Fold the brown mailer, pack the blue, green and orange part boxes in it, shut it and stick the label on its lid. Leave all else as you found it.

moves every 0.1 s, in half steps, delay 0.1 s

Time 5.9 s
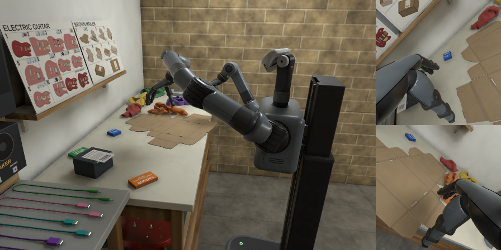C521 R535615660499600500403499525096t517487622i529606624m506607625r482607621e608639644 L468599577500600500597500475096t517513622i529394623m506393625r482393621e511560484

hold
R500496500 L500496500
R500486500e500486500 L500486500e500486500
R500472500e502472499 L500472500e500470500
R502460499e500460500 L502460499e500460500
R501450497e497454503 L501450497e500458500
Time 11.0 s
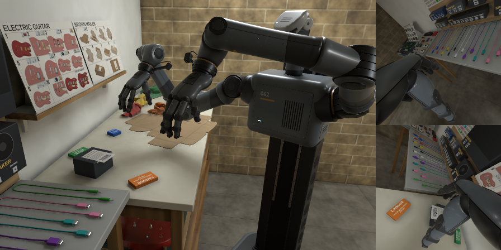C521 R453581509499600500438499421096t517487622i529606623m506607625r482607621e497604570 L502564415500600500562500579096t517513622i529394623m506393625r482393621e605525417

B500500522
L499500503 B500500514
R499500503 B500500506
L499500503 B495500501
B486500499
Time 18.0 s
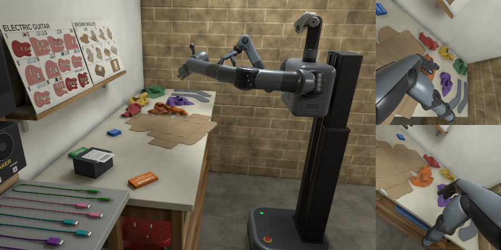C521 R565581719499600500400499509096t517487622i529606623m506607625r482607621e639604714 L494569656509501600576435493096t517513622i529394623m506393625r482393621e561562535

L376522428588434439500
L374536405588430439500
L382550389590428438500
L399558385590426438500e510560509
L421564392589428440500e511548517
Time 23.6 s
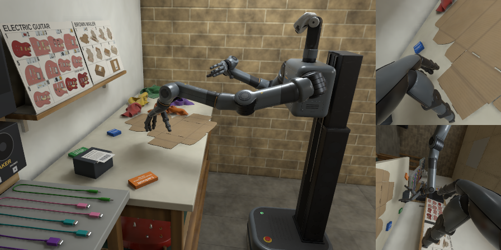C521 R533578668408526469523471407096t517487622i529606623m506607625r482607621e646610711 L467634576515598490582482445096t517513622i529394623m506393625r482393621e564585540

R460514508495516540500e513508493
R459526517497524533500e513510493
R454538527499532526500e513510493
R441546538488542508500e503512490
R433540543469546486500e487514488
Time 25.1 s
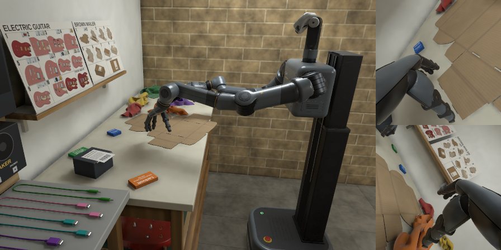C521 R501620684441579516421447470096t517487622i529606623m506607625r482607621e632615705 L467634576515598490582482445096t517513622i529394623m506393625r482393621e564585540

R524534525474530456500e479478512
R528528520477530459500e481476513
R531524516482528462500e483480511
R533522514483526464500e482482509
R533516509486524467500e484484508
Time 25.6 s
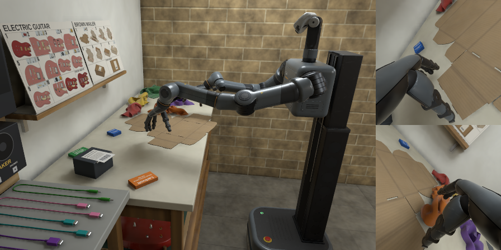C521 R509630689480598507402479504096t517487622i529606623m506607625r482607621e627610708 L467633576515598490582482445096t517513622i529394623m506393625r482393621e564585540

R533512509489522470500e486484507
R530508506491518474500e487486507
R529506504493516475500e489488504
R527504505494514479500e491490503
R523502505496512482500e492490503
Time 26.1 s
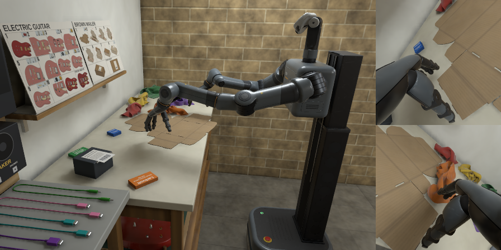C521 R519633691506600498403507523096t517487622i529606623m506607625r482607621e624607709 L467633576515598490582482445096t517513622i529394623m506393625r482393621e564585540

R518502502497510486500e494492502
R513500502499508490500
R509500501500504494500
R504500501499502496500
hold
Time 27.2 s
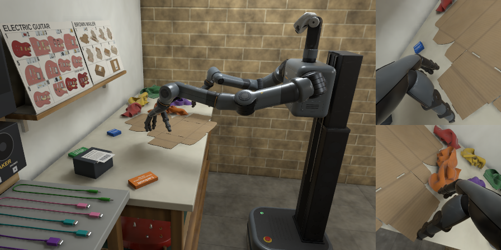C521 R523634691517598494406517530089t555512623i530618618m506618623r482612619e623605710 L467633576515598490582482445096t517513622i529394623m506393625r482393621e564585540

Rt508588453i503526477m500530483r497526484
Rt485561464i502515485m500522484r498519487
Rt479531482m500512489r498514488
Rt490509496r499507492
Rt493505498r500504495 Lt507499500i500496498m500495499r500496499
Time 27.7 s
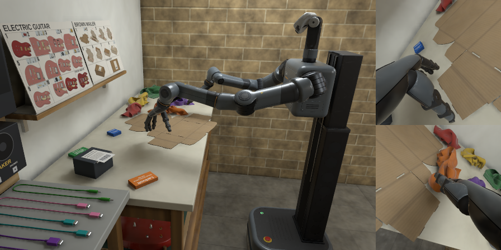C521 R523634691516598494406517530029t563600575i533639601m506652602r478642599e623605710 L467633576515598490582482445096t517513622i529394623m506393625r482393621e564585540

Rt495503499 Lt517490501i501493497m500485495r499485494
Lt518479502m500485495
Lt511468503i501494497m500485494r499486493
Lt504466500i501494497m500485493r499486491
Lt501463494i501494497m500486492r499487491
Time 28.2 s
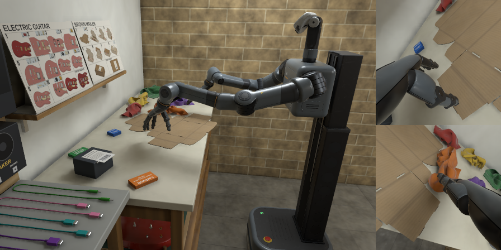C521 R523634691517598494406517530027t559603574i533639601m506653602r478644597e623605710 L467633576515598490582482445085t535483625i530389621m506373618r480374613e564585540

Rt501500500 Lt501464489m500488493r499487490
Lt500467485i501494497m500492495r499488489
Lt500470482i501494496m500494497r499491491
Lt499474479i501494496m500495497
Rt498501500 Lt499477477i501494496m500496498
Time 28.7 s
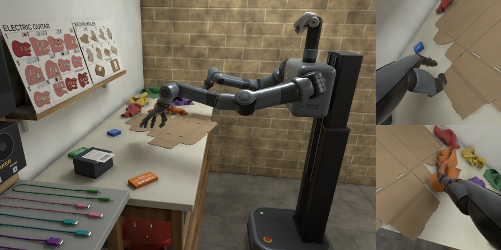C521 R523634691517598494406517530027t561602574i533639601m506653602r478644597e623605710 L467633576515598490582482445046t536433604i530382618m506358609r478357598e564585540

Rt498501500 Lm500496498r500499499
Li501494496m500496498
Rt500500499 Lt500498497i501494496m500496497
R511526496t501500500 L509530495i501494496m500496497
R527562492t499500500 L521572488501502502500i501494496m500496497
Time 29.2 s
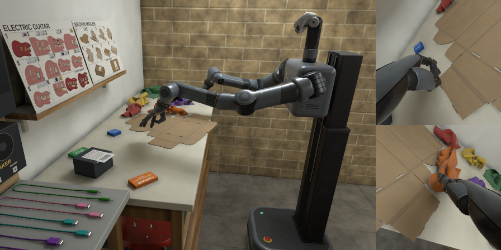C521 R524636691517598494406517530027t559603574i533640601m506653602r478644597e625606710 L468636576515598490582482445037t535418588i531378615m506352605r478356597e564586539

R531574491 L525588487i501494496m500497497
R521562493 L520576491i501494496m500497497
R511550496 L511560496i501495496m500498498e509520495
R504542501 L504548499i501495496
R500524500 L500530500t500500501i501495495
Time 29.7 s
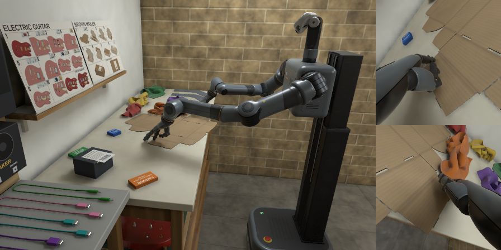C521 R529651690516599494406517530027t558603574i533640600m506653601r478644597e631611708 L472653574512599491582485444044t535418588i532370609m506347601r478356597e568596535

R500514500502500499500i500503496 L502526499t500500502i501495495
Ri500503496 Lt500500503i501495495
R497510503 L499518503i501495495
Ri500503496m500498502 Lt500500502i501495495
Ri500503495 Li501495495
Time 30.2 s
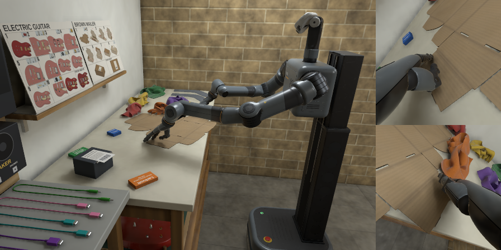C521 R529652690514599496406515531028t558603574i533641599m506654600r478644597e632612708 L472655573511599492582486444048t535419591i533361602m506347601r478356597e569597535

Ri500503495m500498503 Li501495495
R498506501498500494500i500502495 Li501496494
Ri500502495 L503508501i501496494m500502503
R499504496492502496500i500501496 L508504497505500490500i501496494m500504505
R502500493485504499500i500500501m500498502 L516500492513498483500i500500499m500506507
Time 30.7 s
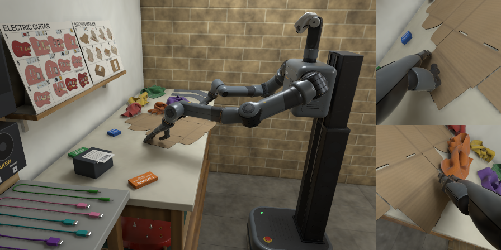C521 R529652689514599494406515531029t558603574i533643594m506654600r478644597e633612708 L472655573513599494582485444052t535419592i534355593m506345599r478356597e569597534

R507498491485502501500i500500502 L538500480510494486500i500502503
R511498490487496500500i500499503 L559504470504490492500r500501501
R515498488493488498500m500496505 L573504465501486496500i500502503m500506507
R517500488497484497500m500495505 L573504465498486494500m500506506
R514502491499484498500 L571506468498486494500m500505505
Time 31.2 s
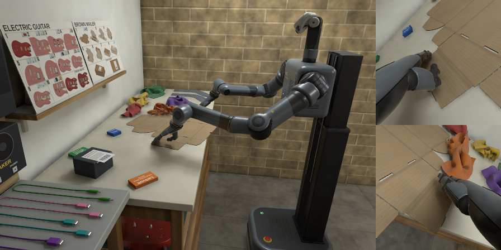C521 R532651686513598487404516524029t558603574i533643596m506654601r478644597e637612709 L487654567518598501586485452050t535419592i533357596m506347601r478356597e580607517

R511502494499484498500m500496504 L565506473500486494500m500503503
Rm500496504 L542506481m500504504
R504504499499496498500m500497504 L516506490498498494500
R500504500 Lm500505506
Lm500506506
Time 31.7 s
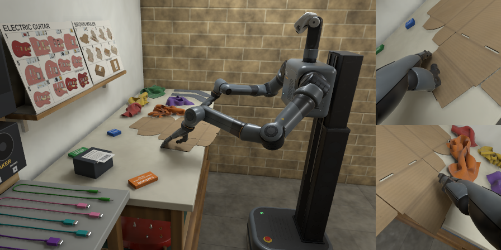C521 R534651686514598488403516516028t558603574i533643596m506652602r478644597e638611709 L496655563518598502589485457050t535419592i533357596m506347601r478356597e587611509

Lm500506507
R497498497499500496500
R488464491 Lm500506508
R475434479499498498500
R452444460499492504500m500501499 Lm500507507
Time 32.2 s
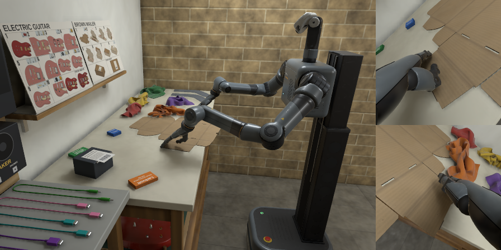C521 R531644683515598487403516516027t558603574i533643596m506650605r478644597e634610710 L496654563518598502589485457050t535419592i533357596m506347602r478356597e587611509

R432478441498488507500m500503497 Lm500502502
R423494434499488509500 Lm500497496
R423496432499488509500m500502498
R423498432501488510500 Lm500497496
R421500435500488511500 Lm500498497
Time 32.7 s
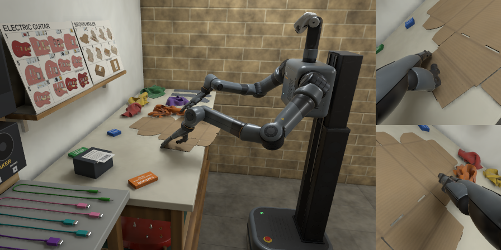C521 R511640666509599488401510504029t558603574i533643596m506653602r478644597e614611701 L496655563518598502589484457052t535419592i533357596m506344597r478356597e587611509

R418508449499490509500m500500499 L500502500m500499499
R414520467500494506500 Lm500502502
R409530484m500500499 Lm500504505r500501502
R407538495 Lm500504505r500502503
R418542508 Lm500508509r500503504
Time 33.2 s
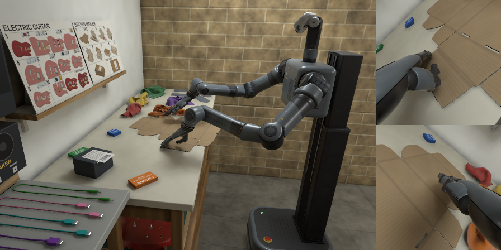C521 R487646658507599488400507499028t558603574i533643596m506653601r478644597e595607686 L496655563519598502589484457051t535419592i533357596m506344598r478355597e587611509

R433540520501500504500m500500501 Lm500510511
R458528536 Lm500512512r500502502
R482514551501500502500 Lm500511511r500498497
R493506558 Lr500496494
R495500557 L504508499m500508509
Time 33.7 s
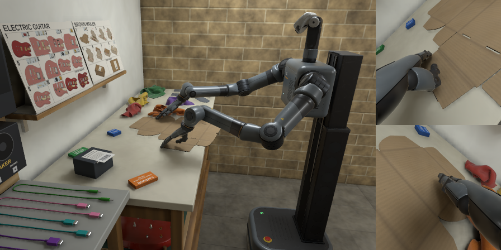C521 R477652668506599488400506498028t558603574i533643596m506653602r478644597e588602681 L496654563518598502589485457049t535419592i533357596m506349603r478356597e587611509

R495502557 Lm500506507r500499499
R497498550 Lm500504505r500501502
R505474520 Lm500503503r500502503
R511454490e515496531 Lm500502502
R509468484e510496522 Lm500499499
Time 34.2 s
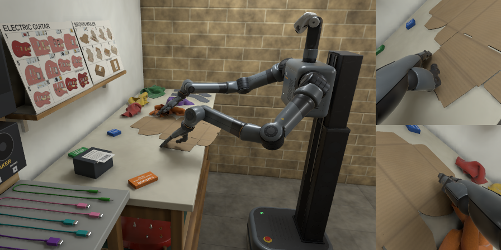C521 R478647676505599488400505498028t558603574i533643596m506653602r478644597e589599685 L496654563518598502589485457050t535419592i533357596m506348602r478355597e587611509

Re504500505 Lm500499498
Lm500497496
R498502501 L498506501499500496500m500496494
L500504500m500499498
R500498500 Lm500502502r500501501
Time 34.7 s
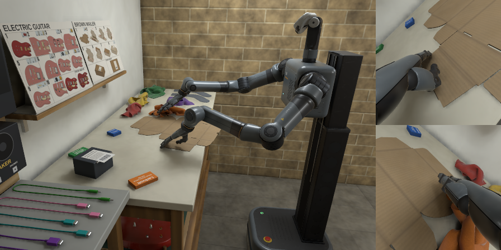C521 R478646675505599488400505499028t558603574i533643596m506653602r478644597e589599686 L496655563518598502589484457052t535419592i533357596m506343595r478355596e587611509

Lm500505506r500502502
R509508488500492500500 Lm500507509r500503503
R526522467499476498500 Lr500503503
R532532471499472496500 Lt500500499m500506508r500503503
R522536501499482498500 Lm500507509
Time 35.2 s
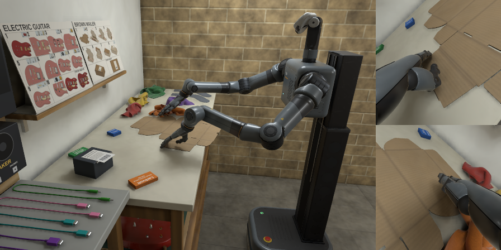C521 R483650671508599489401506485028t558603574i533643596m506653602r478644597e592602687 L496655563518598502589484457051t535419592i533357596m506346600r478357598e587611509

R508528529499492498500 Lm500509510r500500501
R501516544 Lm500507508r500500501
R497506550m500499501 Lt500500501m500502502r500499500
R497506552 Lm500499498r500499499
R497506552 Lm500496494r500499498
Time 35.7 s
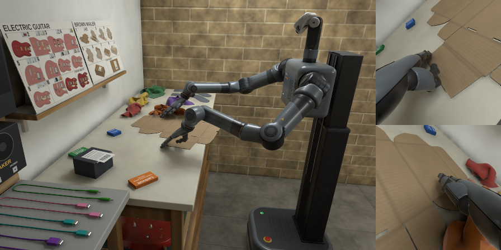C521 R483653682508599489402506481029t558603574i533643596m506655600r478645596e592600689 L496655563518598502589485457051t535419592i533357596m506346600r478356598e587611509

R497504550 Lt500500501r500496494
R497504552m500498502 Lm500501500
R497504552501500497500m500497502 Lm500503504
R500488536501504497500m500498502r500499501 Lm500504506r499496494
R503460509501510497500m500497503 L499502503t500500499m500505507
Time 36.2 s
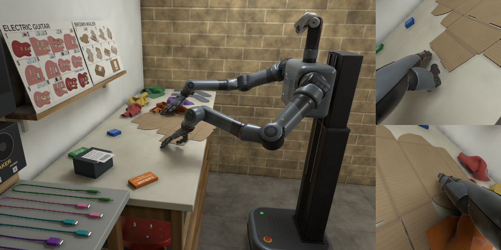C521 R483652694508599490402506482028t558603574i533643596m506653601r478644597e590596689 L496655563519598502589484457051t535419593i533357596m506344597r478354596e587611509

R513438483499512498500m500499502 Lm500507509r499496494
R528432458499512498500m500500501 L502504499t500500499m500511512
R544438444501512496500m500501500 Lt500500499r500498497
R559444440500512494500e546510541 Lm500507507r500499499
R553460453500510494500 Lm500505505
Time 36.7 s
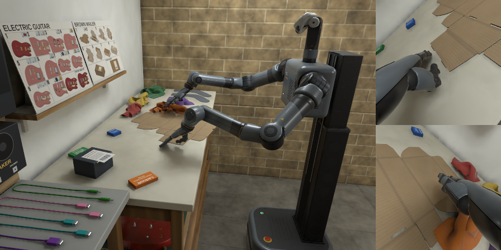C521 R493635684509599489401509493029t558603574i533643596m506653602r478644597e601599700 L496654563518598503589485457050t535418591i533357596m506347602r478353594e587611509

R527484475 Lm500503503r500500499
Lt500500501r500501501
Lr500503503
R498500501 Lm500504504r500503503
Lt500500501
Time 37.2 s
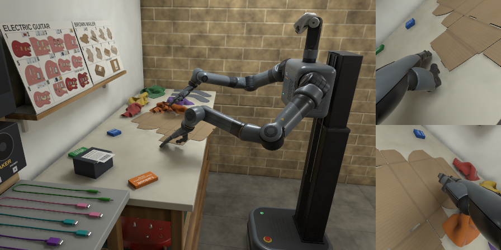C521 R496633680511599489401510495028t558603574i533643596m506653602r478644597e603600701 L496655563518598502589485457050t535419592i533357596m506347601r478355596e587611509

hold
R498500501 Lm500505505
Lm500506507
Lt500500499
Lm500505507
Lm500506507
R496500501 L503502501t500500499
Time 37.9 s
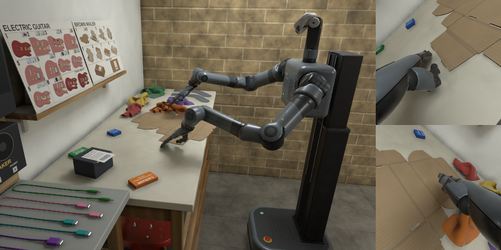C521 R496633681511599489401510495028t558603574i533643596m506653602r478644597e602600701 L496654563518598502589485457050t535419592i533357596m506347602r478356597e587611509

R493500515504502499500 L505480520m500503504
R487498530506506498500 L509458543497502497500m500501501e481484511
R486498539506508500500 L513464572496504499500m500498497
R488498538508506499500 L518484591496506499500t500500501m500497496
R486498539508506497500 L521498599496506499500
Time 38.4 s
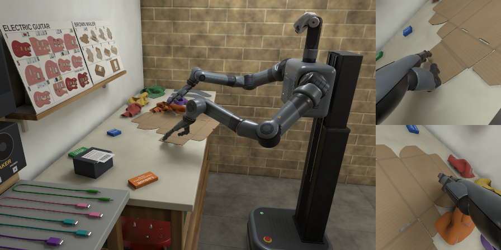C521 R493632688512599493401512500028t558603574i533643596m506653602r478644597e600597701 L499648578519598499588483455049t535418591i533357596m506348603r478356597e583610515

R486496537508506499500 L519500600496506501500
R485498535508506499500 L521500599497506503500t500500501
R486496537508506499500 L520498597497506503500
R488496536508506499500 L517508588496506501500
R488498536508506499500 L515520571498504501500
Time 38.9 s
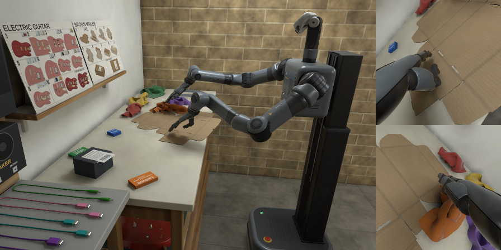C521 R489632699513599499401513507028t558603574i533643596m506653602r478644597e596593699 L504649604517598494585482451050t535419593i533357596m506347601r478356597e578610530

R486500537508508497500 L508532540t500500499
R486502533508506497500 L501536510501500502500
R491520516506504500500 L502526487
R497544503 L504514471500498500500t500500499m500502502
R500558500 L504508463499494498500m500505506
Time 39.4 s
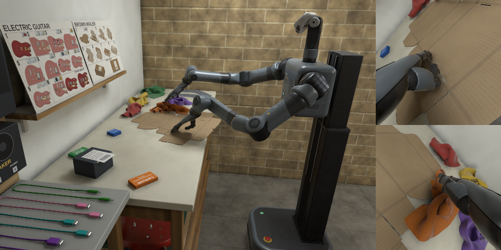C521 R487636706515599504402514513028t558603574i533643596m506653602r478644597e593592696 L506655607515599495586485451051t535419591i533357596m506344597r478356597e580613531

R499560498 L504506463499494496500m500509511
R499558498 L503506461499494496500m500510512
R501552496 L507506461499494496500t500500501m500512513
R501532497 L520508461498492494500m500510510e514506467
R499512498m500500499 L535510462498488494500m500507507
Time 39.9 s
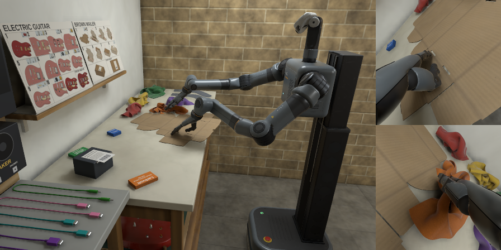C521 R487650705514599504402513513029t558603574i533643596m506654601r478644596e593597693 L508654599514599496588486454050t535419592i533357596m506347602r478356597e583615524

Rm500499500r500500501 L544512463497486492500t500500501m500505505
Rm500500499 L545510465497488492500m500506506
Rm500500499 L545510465495488493500
Rm500500498r500498502 L545510465497488492500m500508508
Rm500500497 L544508463498488494500t500500499m500509509
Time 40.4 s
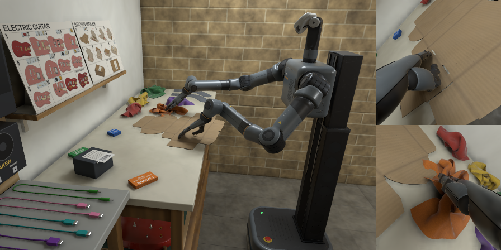C521 R487650705514599504402513513027t558603574i533643596m506650605r478645596e593597693 L519654590514599498592486464050t535419593i533357596m506346600r478356597e592619514

L544508463498488494500m500510511
Rm500502494 L545510465497488492500m500509509
R500502500m500502497 L542510468497488492500t500500499m500507508
Rm500502500 L528510477m500508509
Rm500501501r500498501 L510510488497496492500
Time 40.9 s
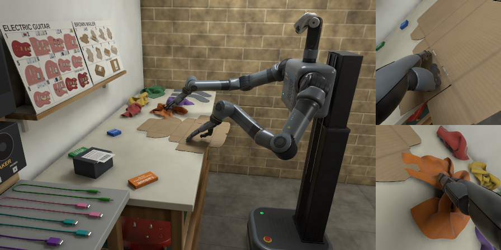C521 R487650705514599504402513513029t558603574i533643596m506653600r478645596e593597693 L529654583514599499595486472050t535418591i533357596m506346600r478356597e601621507

Rm500500502 Lm500509510
Lt500500501m500508509
Rm500499501r500499501 Lm500506506
Rr500499502 Lm500503503
L502510495t500500501m500501500
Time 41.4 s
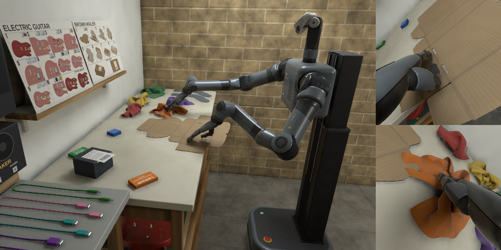C521 R487650705514599504402513513028t558603574i533643596m506653601r478643597e593597693 L529654583514599499595486472050t535419592i533357596m506346600r478356597e601621507

Rr500500501 Lm500502502
Lm500505505
L496498499m500508509
L483476517498502494500t500500499m500510511
L467462537499506496500m500508509
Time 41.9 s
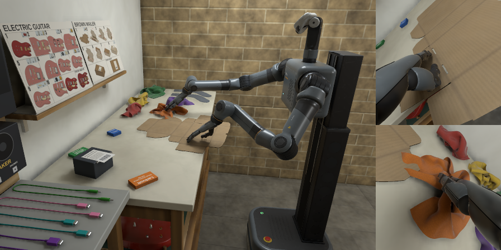C521 R487650705514599504402513513028t558603574i533643596m506653601r478644598e593597693 L528652584516599498595484472048t535419592i533357596m506350604r478356597e599621509

L449472559500510500500t500500499m500503504
L437490574499512503500t500500499m500496497
R501500502 L435498579499514503500m500495494
R501500502r500500499 L438502575501514504500m500496495
L446512564501510504500m500496495
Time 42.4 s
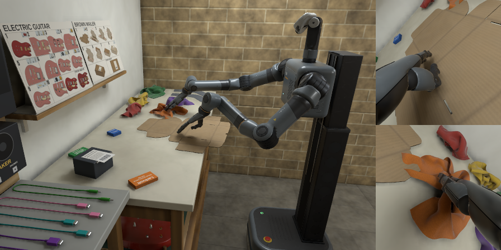C521 R487650705514599504402513513028t558603574i533643596m506653601r478644598e593597693 L512649603515599496591485461048t535418591i533357596m506350605r478356597e583615526

R499502498 L461524544499508504500
R499500498 L480536520t500500501m500495494
L493538498m500497496
R501500502r500500501 L499524473503494501500m500498497e511506477
R499502504 L500514453502490499500t500500501m500497496
